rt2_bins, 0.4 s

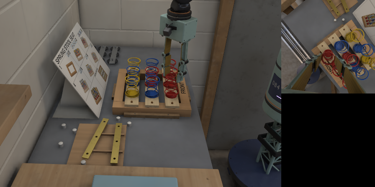R 711 -5 1012, 0 0 -100, 47 -88 0, 59. Base. Camera 1137 931 1575, -24 -80 -55, -96 28 2

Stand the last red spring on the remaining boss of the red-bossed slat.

0 128 128 126 128 128 128 175 128 128 128
